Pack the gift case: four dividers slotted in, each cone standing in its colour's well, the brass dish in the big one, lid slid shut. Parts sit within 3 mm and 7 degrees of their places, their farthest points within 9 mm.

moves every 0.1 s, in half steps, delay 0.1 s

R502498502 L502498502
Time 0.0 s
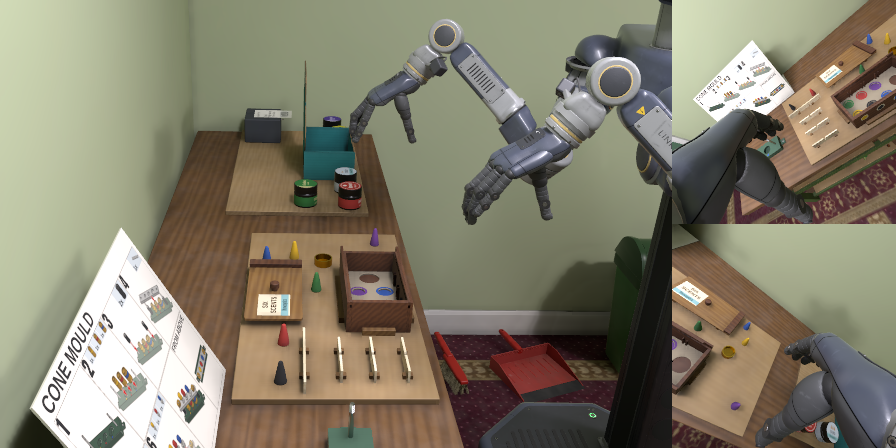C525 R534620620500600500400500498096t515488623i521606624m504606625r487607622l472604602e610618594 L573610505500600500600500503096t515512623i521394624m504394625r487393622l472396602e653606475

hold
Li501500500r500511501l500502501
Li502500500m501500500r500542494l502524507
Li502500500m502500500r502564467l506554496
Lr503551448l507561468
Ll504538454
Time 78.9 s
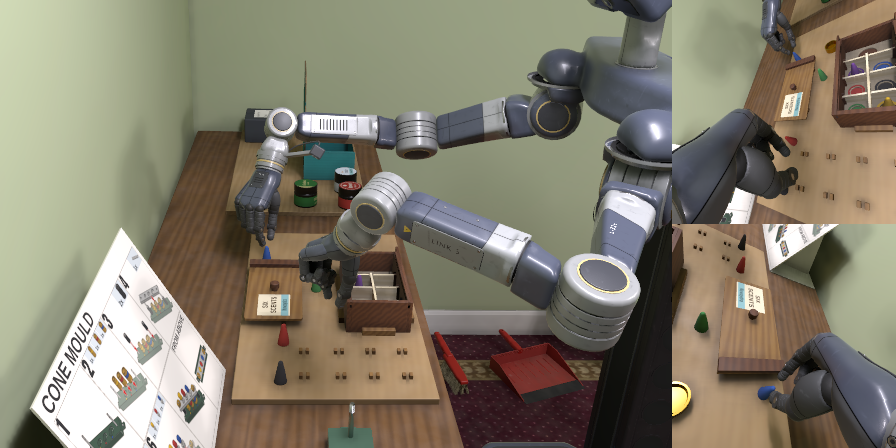C525 R475669598508600496454500411006t515531625i515562626m507543574r490540566l479539559e555625641 L509651509500600500561500421007t515469624i516438625m506456574r490460566l479461560e586612444

R504520501500502500500
R502522500
R502518500
R504512501
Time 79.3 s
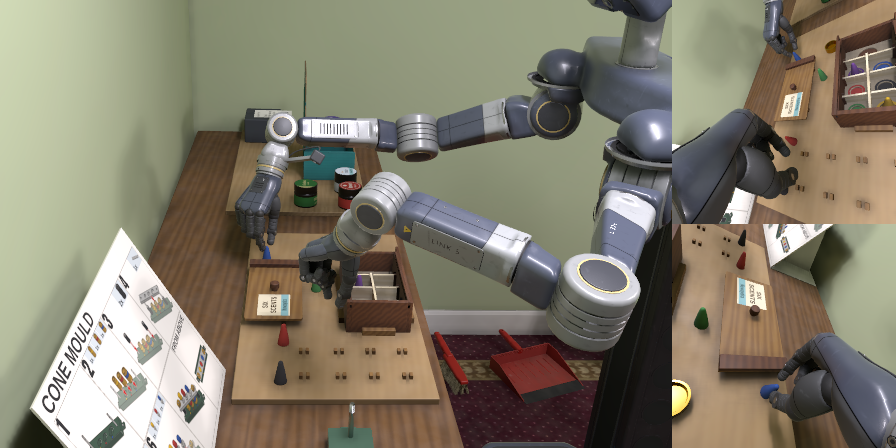C525 R475672598508600496453500412006t515531625i515562626m507543574r490540566l479539559e555626641 L509651509500600500561500421007t515469624i516438625m506456574r490460566l479461560e586612444

R504506501
hold
R502500500
hold
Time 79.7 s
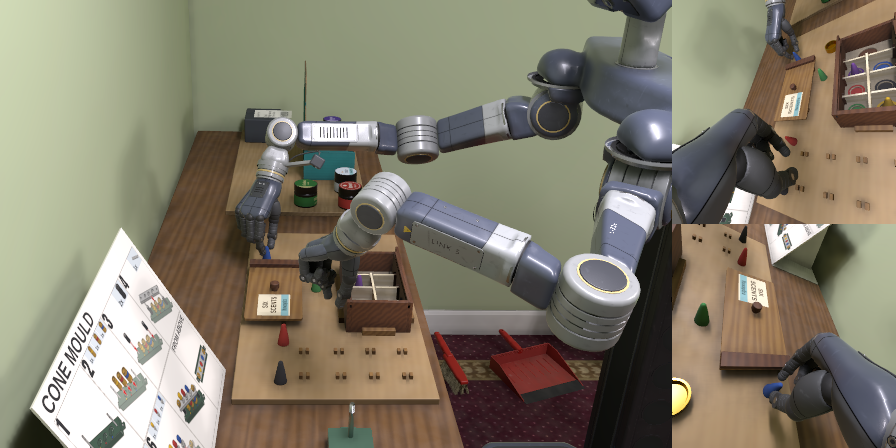C525 R475674598508600496453500412006t515531625i515562626m507543574r490540566l479539559e555627640 L509651509500600500561500421007t515469624i516438625m506456574r490460566l479461560e586612444

hold
Rt500506500i501495500
Ri501494500
Rt500507500i501494500
Ri501494500
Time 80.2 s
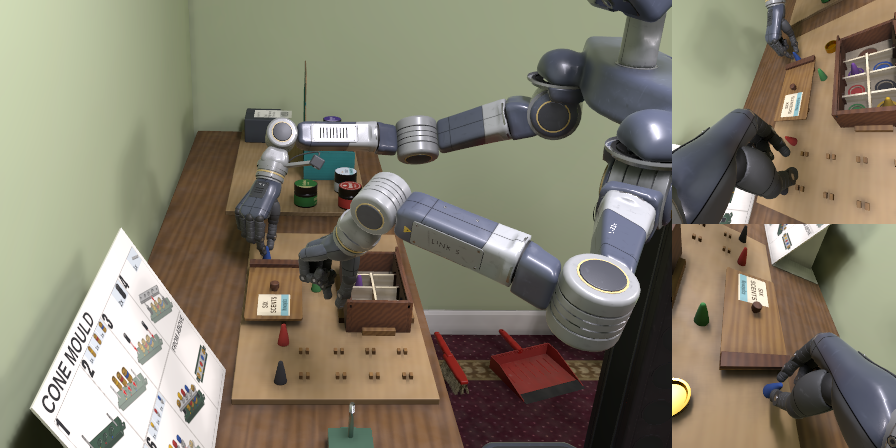C525 R475674598508600496453500412001t515535625i516559626m507543574r490540566l479539559e555627640 L509651509500600500561500421007t515469624i516438625m506456574r490460566l479461560e586612444

Rt500505498i500495498
Rt500507497i500493497m500500497r500500497l500500497
Ri501494497
R504492501i501494498m500500497r500500497
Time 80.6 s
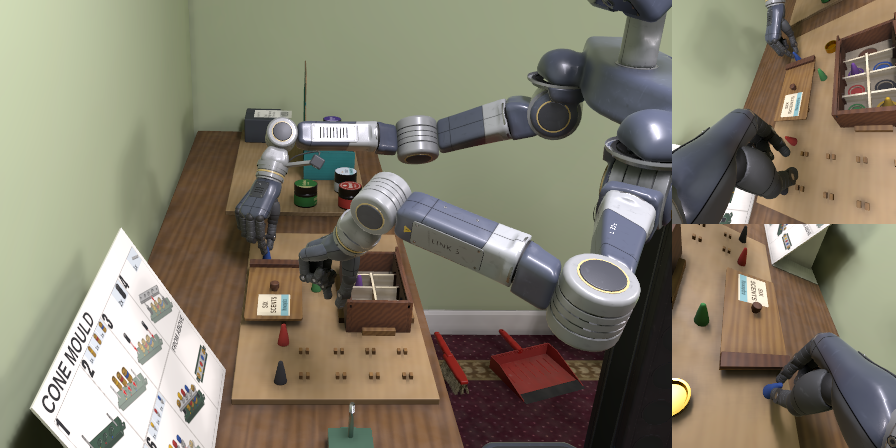C525 R475674598508600496453500412000t515536625i516557626m507543574r490540565l479539559e555627640 L509651509500600500561500421007t515469624i516438625m506456574r490460566l479461560e586612444

R504484501m500500497r500500497l501501498
R502474502
R502470500m500500497r500501498l500501498
R502478500
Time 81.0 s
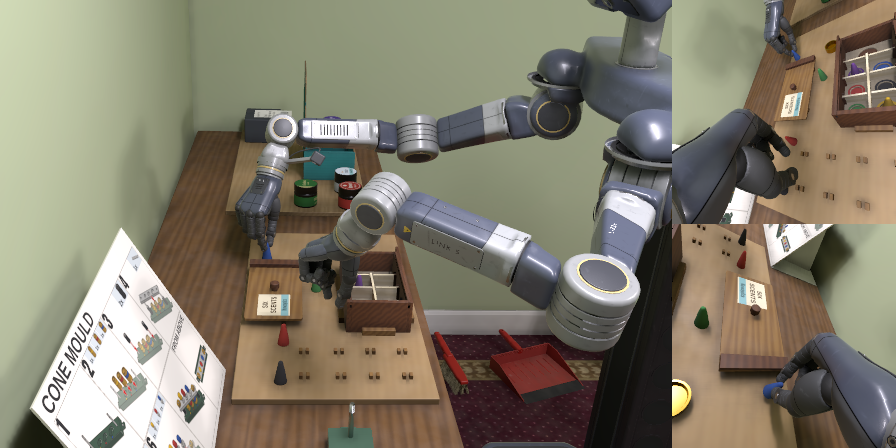C525 R475671598508600496453500412000t515537624i516557626m507544570r490540561l479540556e555626641 L509651509500600500561500421007t515469624i516438625m506456574r490460566l479461560e586612444

hold
R504498501m500501498r500501498l500500499
hold
hold
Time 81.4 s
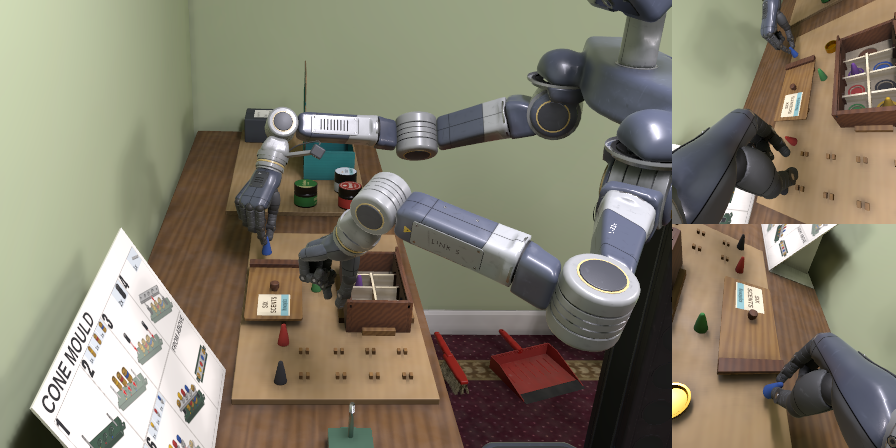C525 R475669598508600496453500412000t515537624i516557626m507544567r490541559l478541554e555625641 L509651509500600500561500421007t515469624i516438625m506456574r490460566l479461560e586612444

R515490494
R526480488500498502500
R539476482
R550476478498498500500e520514528
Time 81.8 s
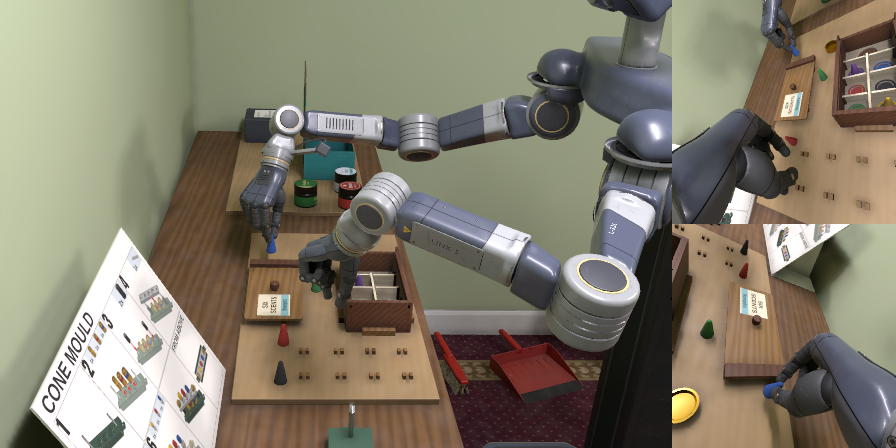C525 R478666596507600496454500411000t515537624i516557626m507545566r490542559l478541554e556627643 L509651509500600500561500421007t515469624i516438625m506456574r490460566l479461560e586612444

R568474471e525516533
R582470461498496500500
R591468456
R594470457500496500500
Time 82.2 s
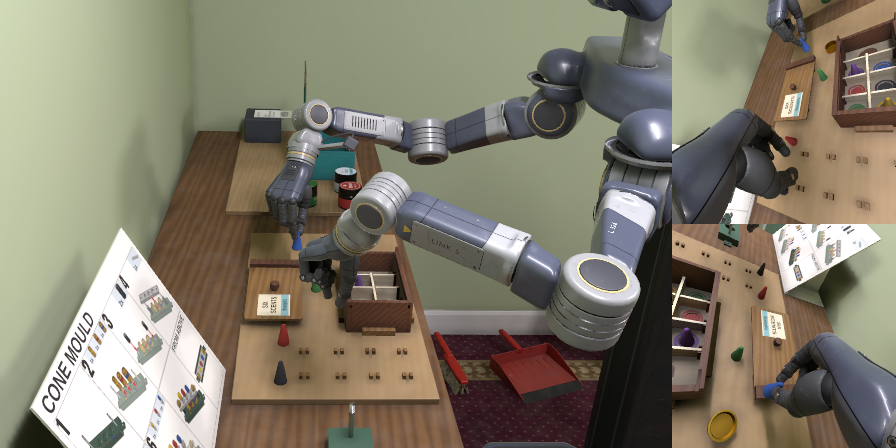C525 R493660589507600495456499410000t515537624i516557626m507545566r490542559l478541554e563631650 L509651509500600500561500421007t515469624i516438625m506456574r490460566l479461560e586612444

R595472455498496500500e524518516
R595476453498496500500e520516514
R595482455498496500500e519518507
R597492455498496498500e518522503
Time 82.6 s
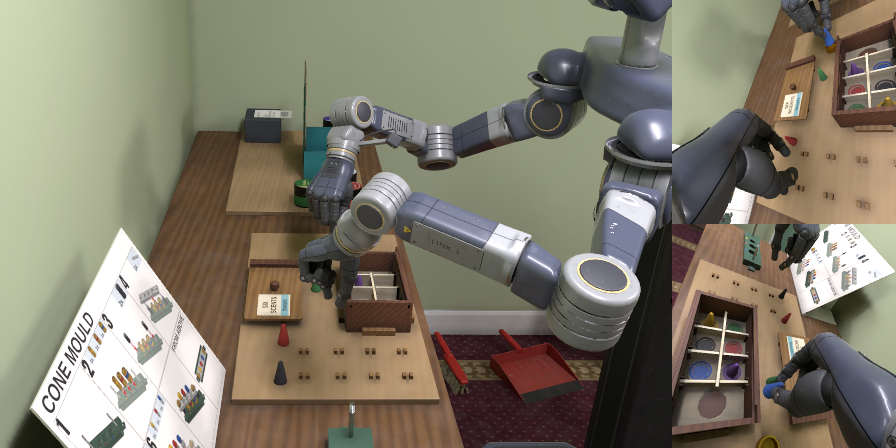C525 R514655579506600495458498409000t515537624i516557626m507545566r490542559l478541554e569636655 L509651509500600500561500421007t515469624i516438625m506456574r490460566l479461560e586612444

R592512457498496498500e523530498
R584536459500496500500e529540495
R560556472500496500500e536544494
R535566484498496500500e539542494
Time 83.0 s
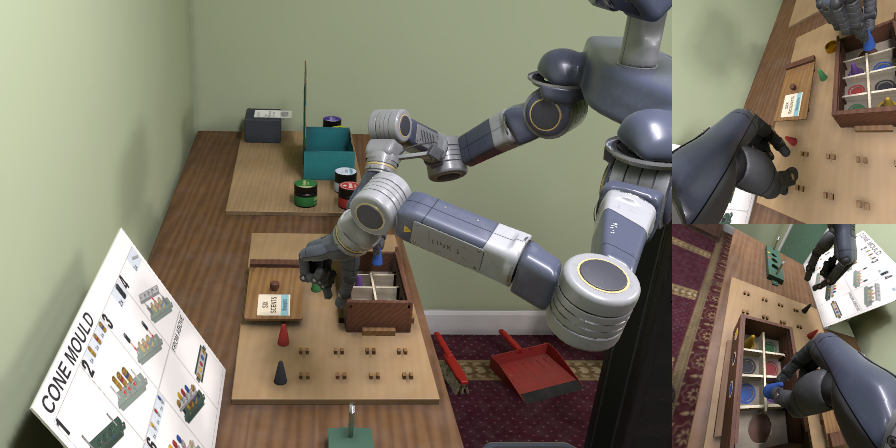C525 R532660569507600495460498408000t515537624i516557626m507545566r490542559l478541554e574643655 L509651509500600500561500421007t515469624i516438625m506456574r490460566l479461560e586612444

R517556495
R506542499
R502528500
R502518500
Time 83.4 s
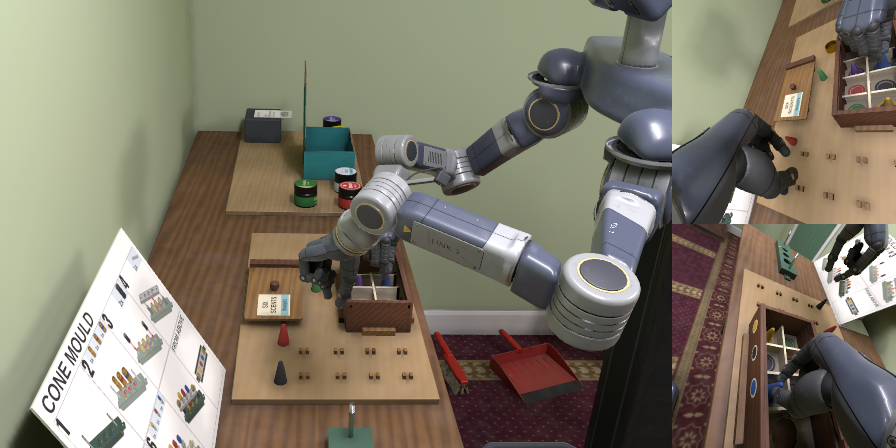C525 R535671568507600494461497408000t515537624i516557626m507545566r490542559l478541554e581650654 L509651509500600500561500421007t515469624i516438625m506456574r490460566l479461560e586612444

R502510502
R502504502
hold
hold
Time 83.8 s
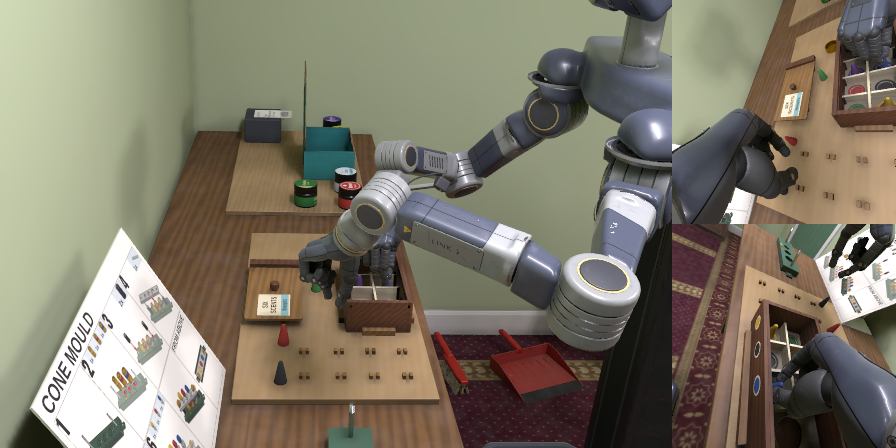C525 R535673568507600494461497408000t515537624i516557626m507545566r490542559l478541554e583652653 L509651509500600500561500421007t515469624i516438625m506456574r490460566l479461560e586612444

R500500500t500504499i501495498
Rt500501500i500498500
Rt500499500i500501500
Rt500498500i500502500
Rt500497500i500504500
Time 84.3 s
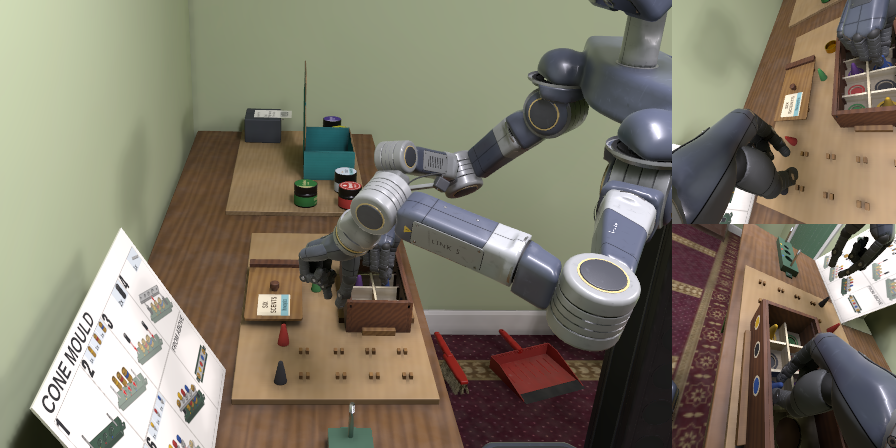C525 R535673568507600494461497408001t515535625i516558626m507545566r490542559l478541554e583652653 L509651509500600500561500421007t515469624i516438625m506456574r490460566l479461560e586612444

Rt500496500i499505500
Rt500497500m500500501r500500501l500500501
Rm500499503r500500503l500500502
Rm500499504r500500504
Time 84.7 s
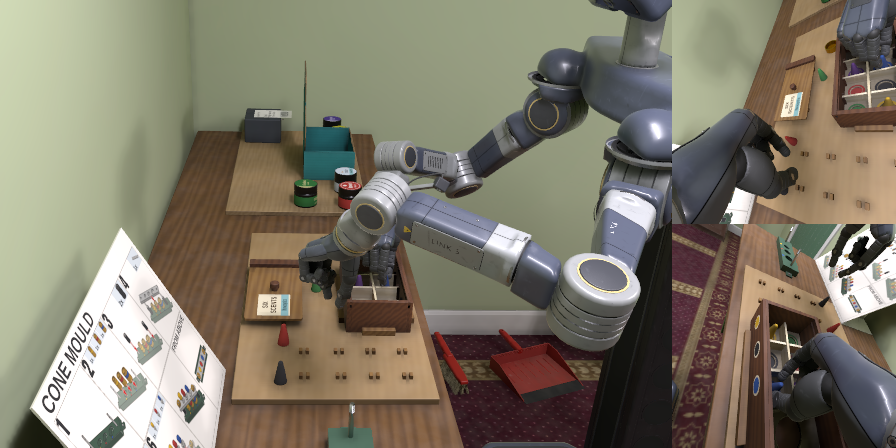C525 R535673568507600494461497408007t515531625i515563626m507545567r490542559l478541554e583652653 L509651509500600500561500421007t515469624i516438625m506456574r490460566l479461560e586612444

Rm500499504
R502496502i500499500m500499504r500500502l500500502 L502500502
R502484502r500500502 L492506509497500504500
R499470506m499500502 L483514517494500509500
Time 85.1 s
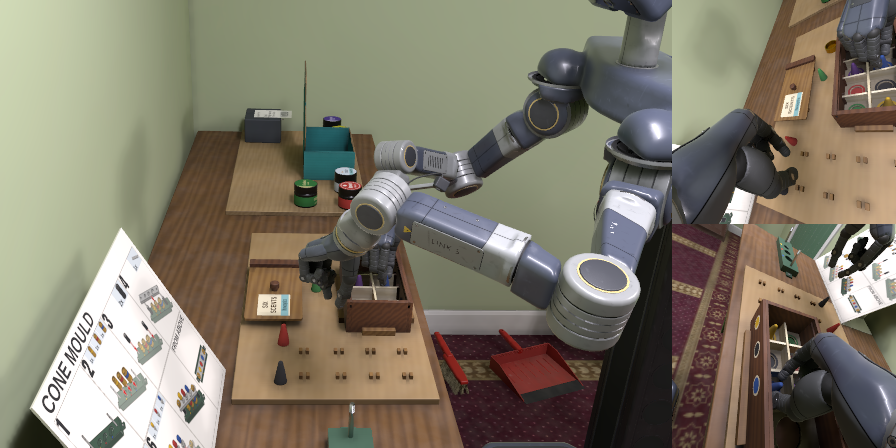C525 R535673568507600494461497408007t515531625i515563626m507543572r490542563l478540556e583652653 L509651509500600500561500421007t515469624i516438625m506456574r490460566l479461560e586612444

R492468521502500502500m499501502r500500502l500500501 L474520524492500511500
R483472538502502502500r500499501 L469524529490500512500
R472472558502502502500r500499501l501500501 L459532536487500518500
R465472573502502502500r500499501l501499502 L453538541484500522500e458502531
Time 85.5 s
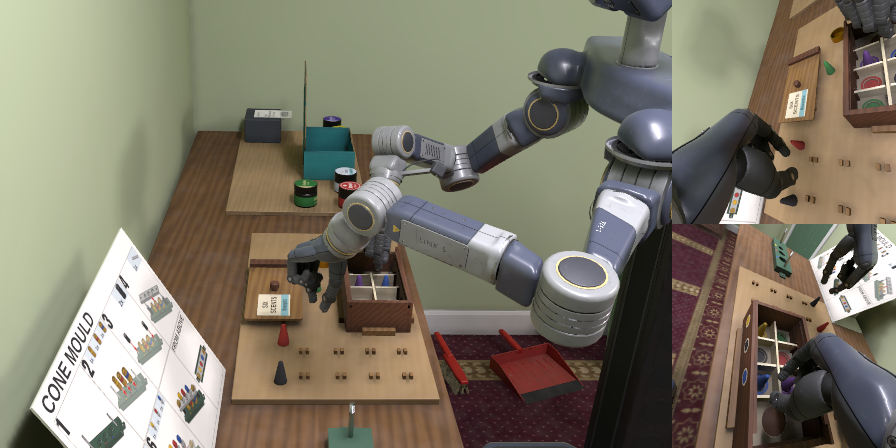C525 R532666574506600495461498408007t515531625i515562626m506544574r490541565l478540558e581649655 L502656514491599493561500421007t515469624i516438625m506456574r490460566l479461560e582613447

R460472582502504502500 L452540543484500522500e458500533
R457474586502504502500l500499501 L455536537485500520500
R457474588504504503500e503470529 L467530529489500516500
R457474588504504503500e501466529 L479524519492500511500
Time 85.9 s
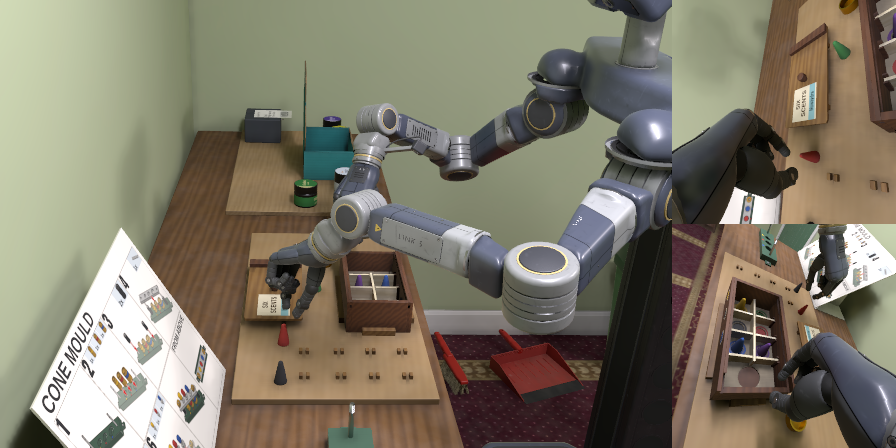C525 R523661592504600496458498409007t515531625i515562626m506544574r490540566l478539559e583645661 L491665522477596482561500421007t515469624i516438625m506456574r490460566l479461560e573613454

R457474586504504503500e498470524 L490520510495500507500
R459474586e497472520 L497518504
R459476584502504502500e495470517 L502510500
R460478580504504503500
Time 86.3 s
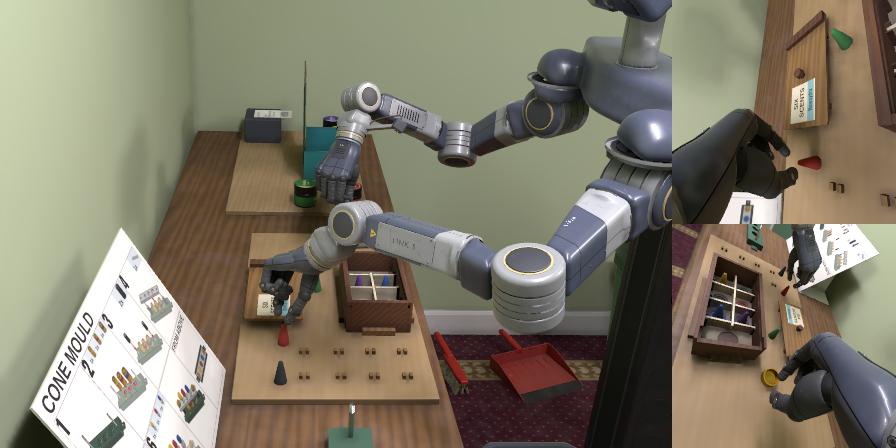C525 R513655611502600498456499410007t515531625i515562626m506544574r490540566l478539559e583638667 L488669524473594479561500421007t515469624i516438625m506456574r490460566l479461560e571615457

R466480567504502503500
R473482552502502502500
R479486543502502502500
R484490534502502502500
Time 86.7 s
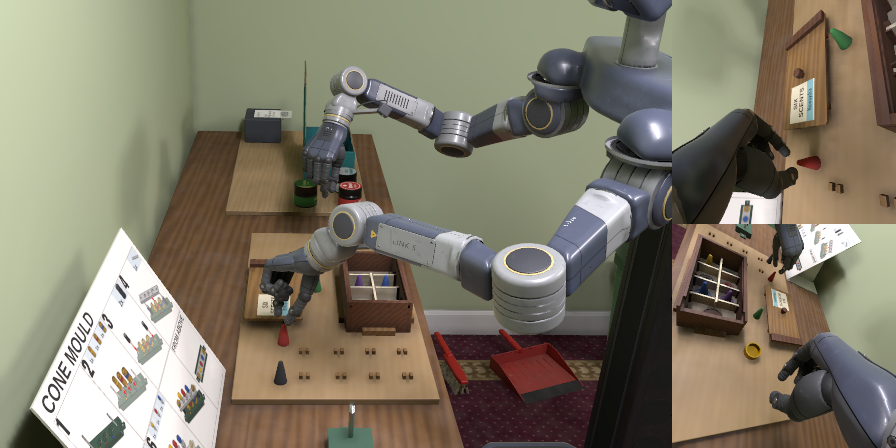C525 R506651625501600499454499411007t515531625i515562626m506544574r490540566l478539559e582632669 L488669524473594479561500421007t515469624i516438625m506456574r490460566l479461560e571615457

R493494519
hold
hold
hold
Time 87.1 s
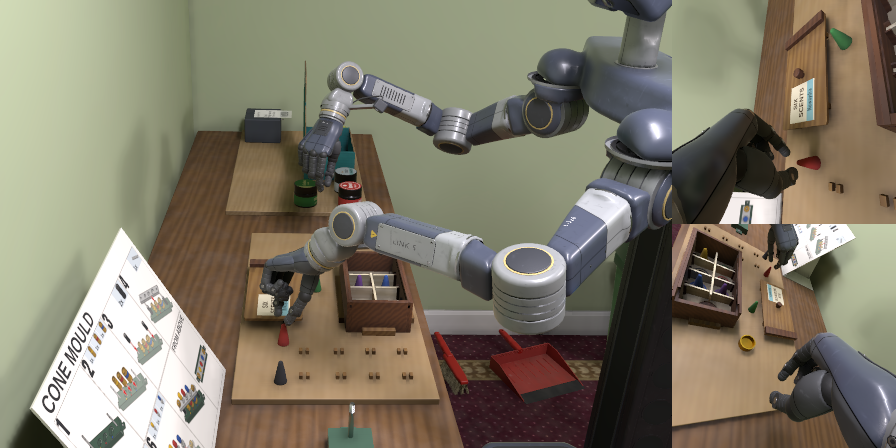C525 R504650629500600499454499411007t515531625i515562626m506544574r490540566l478539559e581631670 L488669524473594479561500421007t515469624i516438625m506456574r490460566l479461560e571615457

hold
hold
L500498498
hold
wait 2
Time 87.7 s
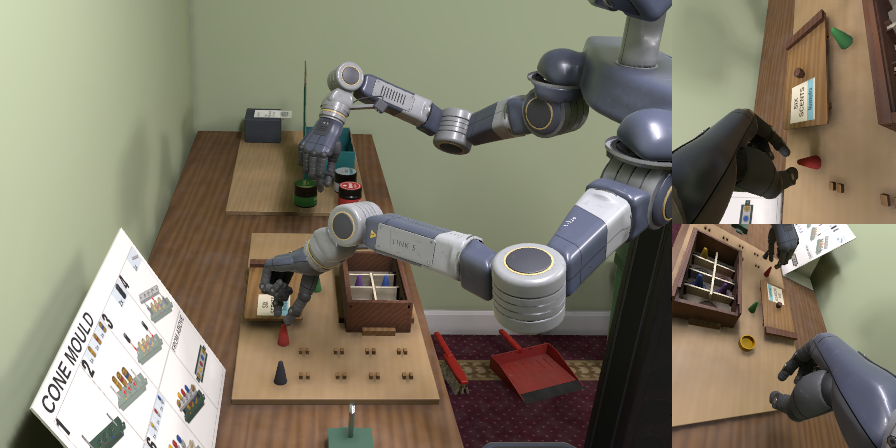C525 R504650629500600500454500411007t515531625i515562626m506544574r490540566l478539559e581631670 L488669524473594479561500421007t515469624i516438625m506456574r490460566l479461560e571615457

L504508501
L504520501
L502522498
L502518498
L502512500
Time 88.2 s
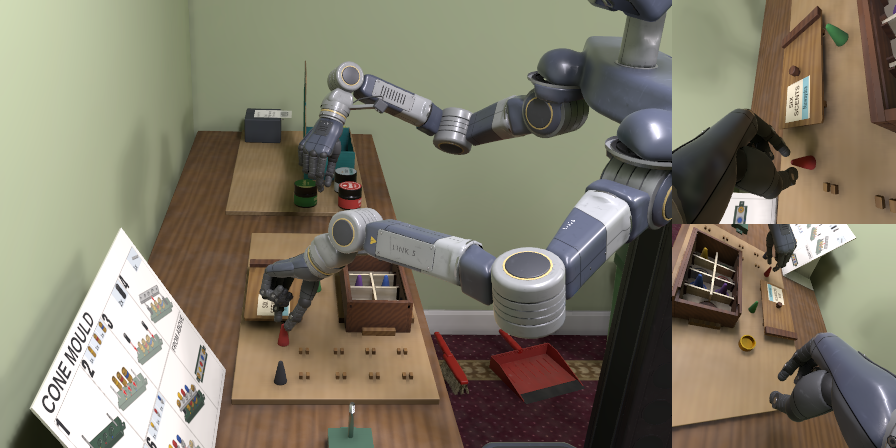C525 R504650629500600500454500411007t515531625i515562626m506544574r490540566l478539559e581631670 L488672524473594479561500421007t515469624i516438625m506456574r490460566l479461560e571617458

R502498498 L502508500
hold
hold
hold
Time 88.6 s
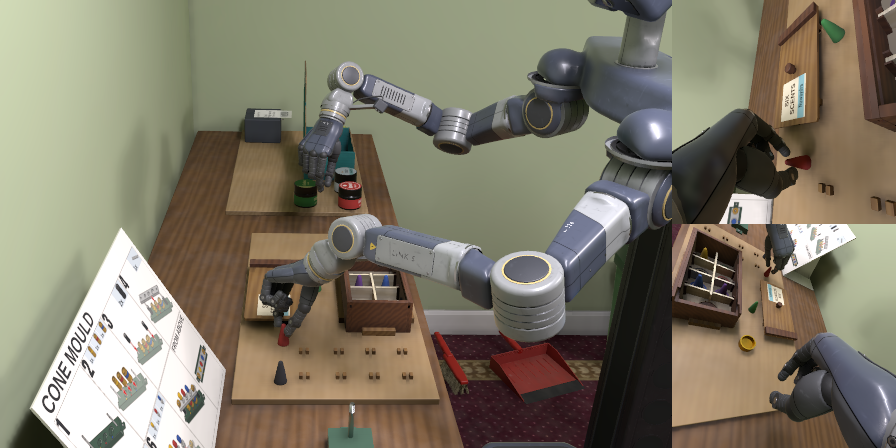C525 R504650629500600500454500411007t515531625i515562626m506544574r490540566l478539559e581631670 L488674524473594479561500421007t515469624i516438625m506456574r490460566l479461560e571618458

Lt500495500i500505500
hold
Lt500495500i500505500
Lt500496500i501505500
Lt500499500i500502500
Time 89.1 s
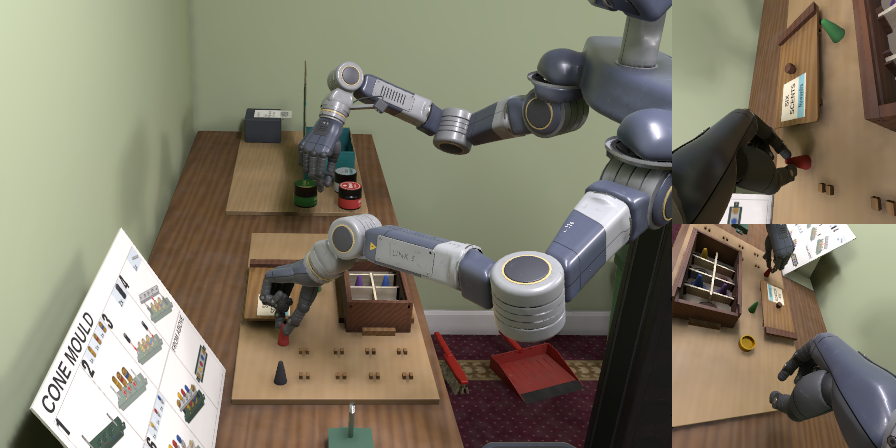C525 R504650629500600500454500411007t515531625i515562626m506544574r490540566l478539559e581631670 L488674524473594479561500421000t515465624i516442626m506456574r490460566l479461560e571618458

Lt501496498i501505498m500500498r500500499l500500498
L502496500m500500497r500500497
L502490500t501493498i501506498m500500497l501500497
L502480500t500494499m500500497r500500497
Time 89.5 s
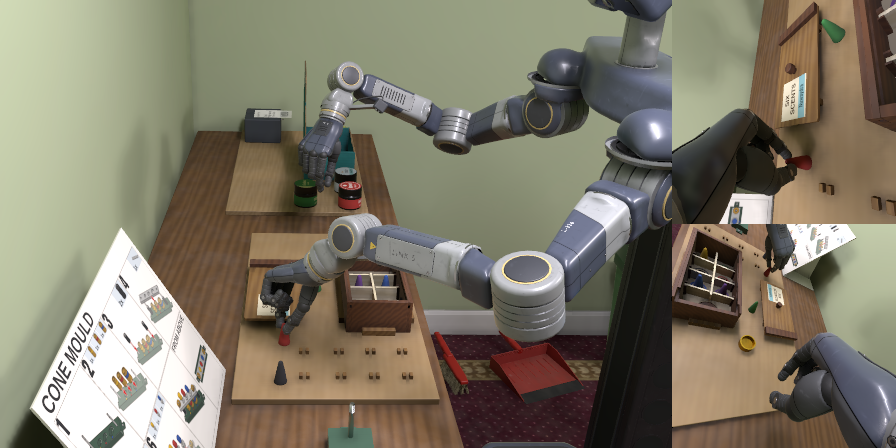C525 R504650629500600500454500411007t515531625i515562626m506544574r490540566l478539559e581631670 L488674524473594479561500421000t515464624i516444625m506456572r490460564l478461558e571618458

L502470498m500500497l501499498
L504472499r500499498l500499498
hold
hold
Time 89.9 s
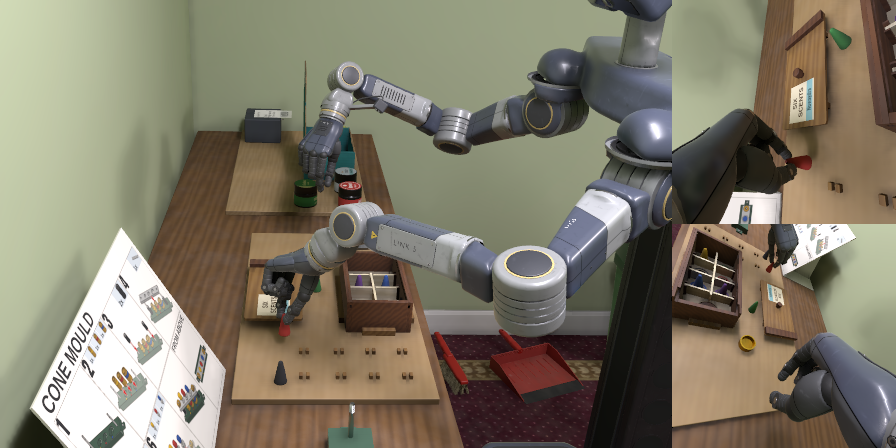C525 R504650629500600500454500411007t515531625i515562626m506544574r490540566l478539559e581631670 L489669524473594479561500421000t515464624i516444626m506456569r490459561l479460555e571616457

hold
Rt500494500i500506500 L510492510
L523486520500502500500e498488498
L534480528
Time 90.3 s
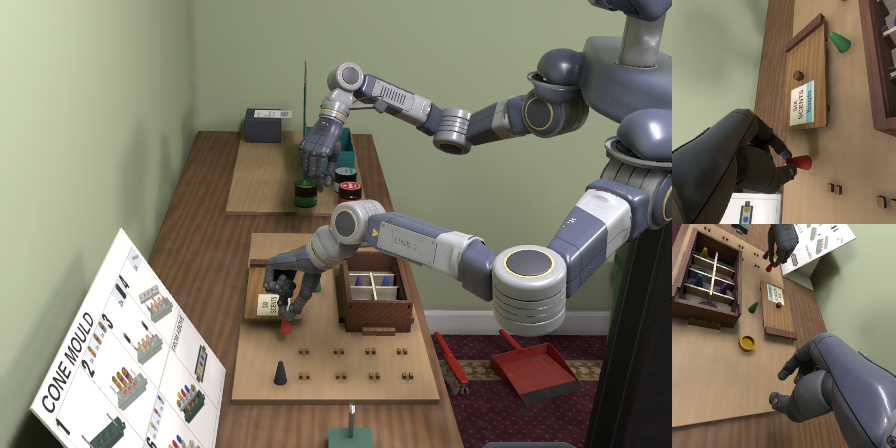C525 R504650629500600500454500411011t515528625i515565626m506544574r490540566l478539559e581631670 L490668525473594479561500421000t515464624i516444626m506456569r490459561l479460555e571616457

L539476531
L550468541
L560464553502502500500
L567460560
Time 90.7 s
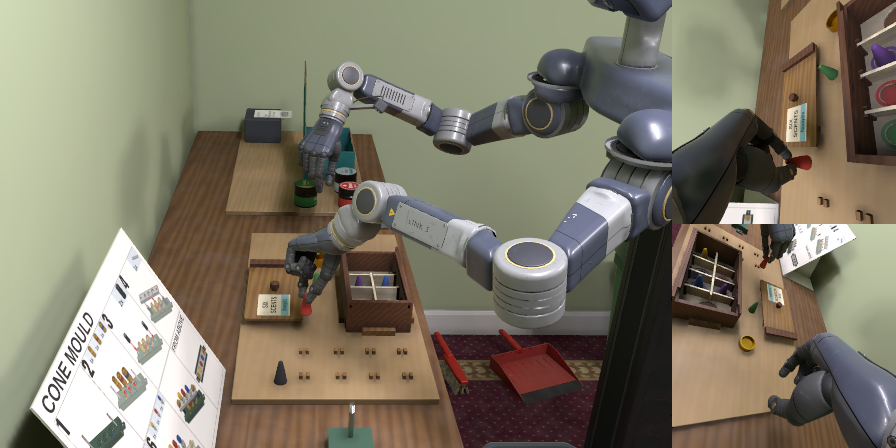C525 R504650629500600500454500411015t515525625i515568626m506544574r490540566l478539559e581631670 L499662533473594480560500420000t515464624i516444626m506456569r490459561l479460555e571613457

L569458560500502502500e481478515
L571460561500502502500e476472522
L571472563500504500500t501493498i501506498m500500499r500500499l500500499
L564508555i501507498m500500498
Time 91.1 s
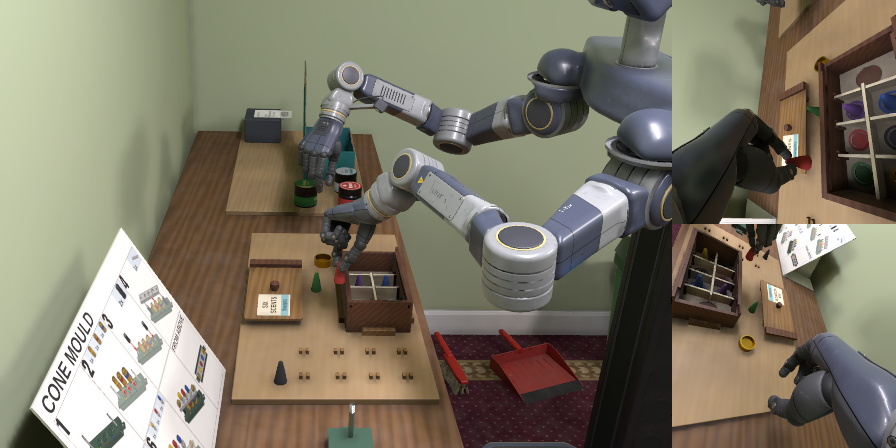C525 R504650629500600500454500411015t515525625i515568626m506544574r490540566l478539559e581631670 L514654547471594481559502419000t515464624i516444626m506456569r490459561l479460555e567609460

L550546543r499499498
L530568525502502500500
L515570509m500500499
L504556499e508530501
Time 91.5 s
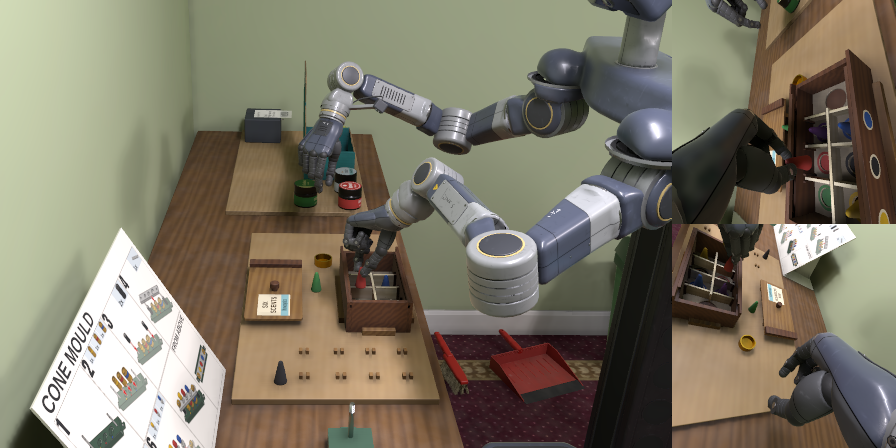C525 R504650629500600499454500411015t515525625i515568626m506544574r490540566l478539559e581631670 L523664555471594482557502418000t515464624i516444626m506456567r490458559l478460554e564614465

L502538498
L502524498
L502516498
L500508498
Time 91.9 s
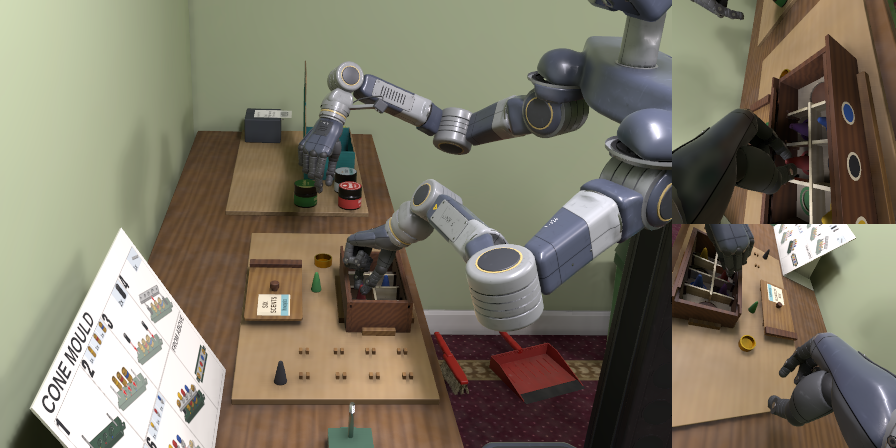C525 R504650629500600500454500411015t515525625i515568626m506544574r490540566l478539559e581631670 L523672555471594482557502418000t515464624i516444626m506456567r490458559l478460554e565620465

L500504498
L502502498
hold
hold
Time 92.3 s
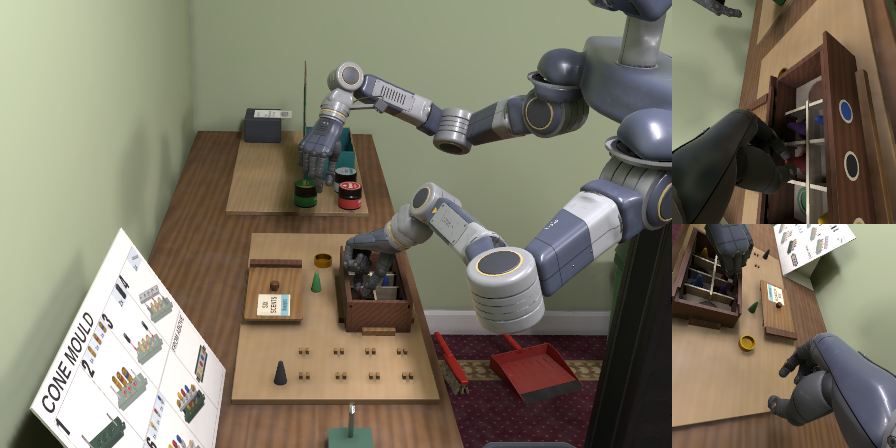C525 R504650629500600500454500411015t515525625i515568626m506544574r490540566l478539559e581631670 L523673555471594482557502418000t515464624i516444626m506456567r490458559l478460554e566621465

hold
Lt501497499i501503499
Lt501500500i500501500
Lt500501500i500498500
Lt500503500i499497500
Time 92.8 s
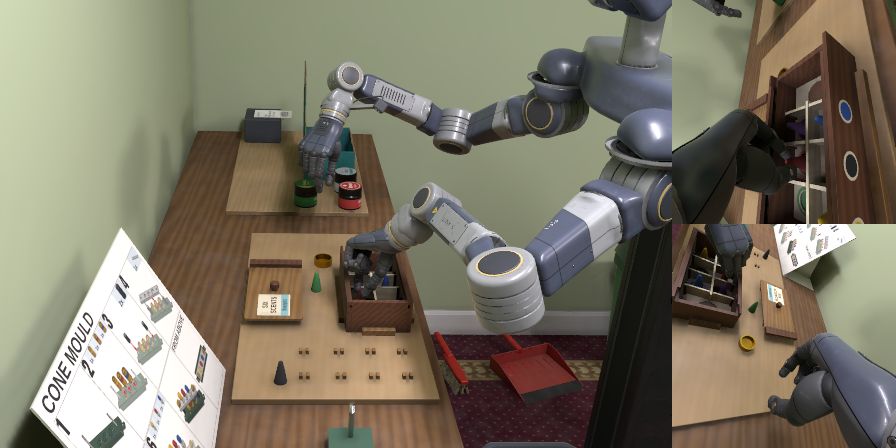C525 R504650629500600500454500411015t515525625i515568626m506544574r490540566l478539559e581631670 L523673555471594482557502418000t515465625i516443626m506456567r490458559l478460554e566621465

Lt500504500i499496500
Lt500504500i499496500
Lt500502500i500496500m500500502r500500502l500500502
Lm500501505r500501505l501501503
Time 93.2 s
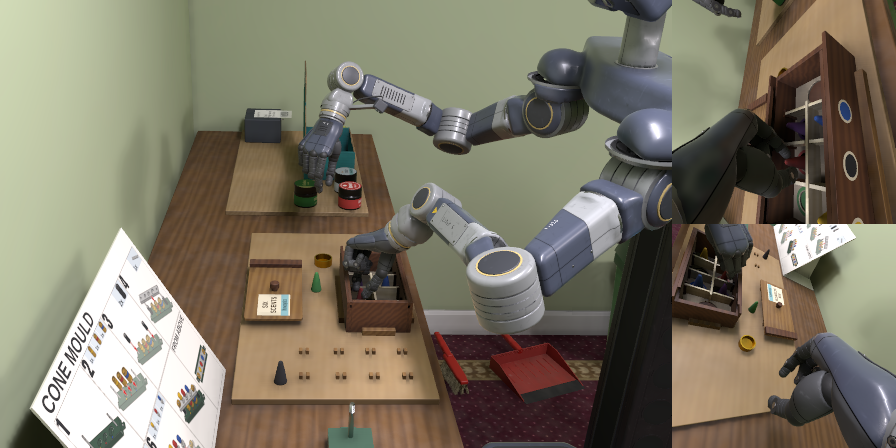C525 R504650629500600500454500411015t515525625i515568626m506544574r490540566l478539559e581631670 L523673555471594482557502418006t515469625i515439626m506456567r490458559l478460554e566621465

Li500499500
Lm500500505r500502503l501501503
L502490500m500500502r500500502l500500502
L502476500m500500502r500500502l500500502
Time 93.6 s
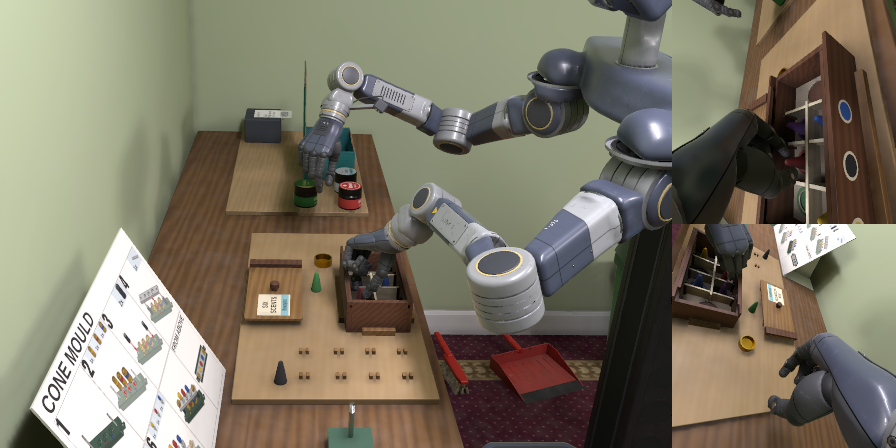C525 R504650629500600500454500411015t515525625i515568626m506544574r490540566l478539559e581631670 L523673555471594482557502418007t515469625i516438626m506457573r490460564l479461558e566621465

L499462496500500498500
L496454489503498494500
L485454471505496493500e511468473
L471462446508496489500e525470460
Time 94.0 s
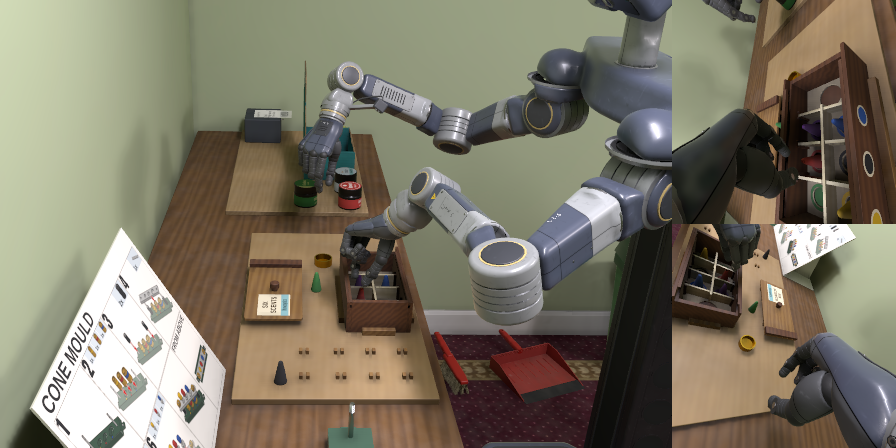C525 R504650629500600500454500411015t515525625i515568626m506544574r490540566l478539559e581631670 L522665554473595483558502419007t515469625i516438626m506457574r490459566l479461559e565617464

L458476424510496488500e539478452
L452494415510496488500
L448504410510496488500
L448508410511494486500
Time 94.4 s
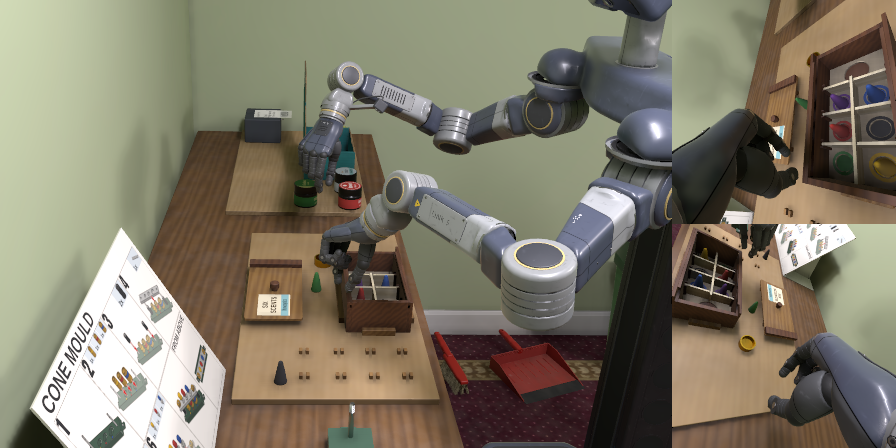C525 R504650629500600500454500411015t515525625i515568626m506544574r490540566l478539559e581631670 L513661538483598489561502421007t515469625i516438626m506457574r490459566l479461559e573612455

L450508410511494486500
L450508412511496486500
L450508412510496488500e509514497
L450508412510496488500e499512504
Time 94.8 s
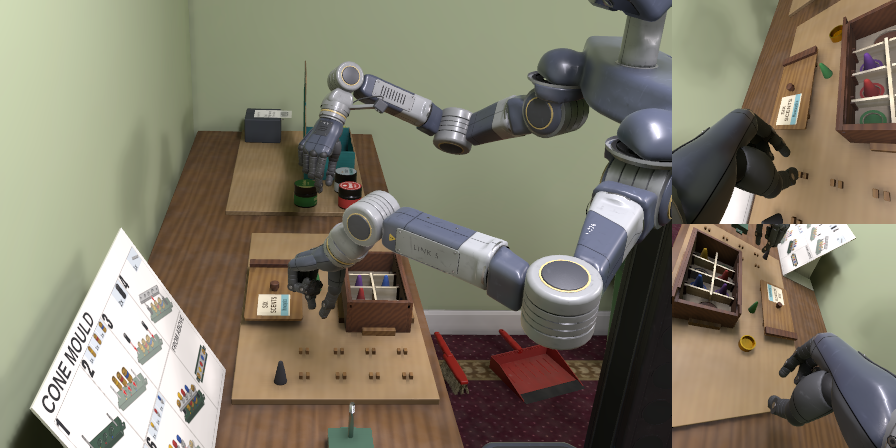C525 R504650629500600500454500411015t515525625i515568626m506544574r490540566l478539559e581631670 L501663519494600497564501423007t515469625i516438626m506457574r490459566l479461559e579616450

L451508417510496488500e490510510
L458510426508496489500e483508515
L466510437506496491500e479502517
L475508455505498493500
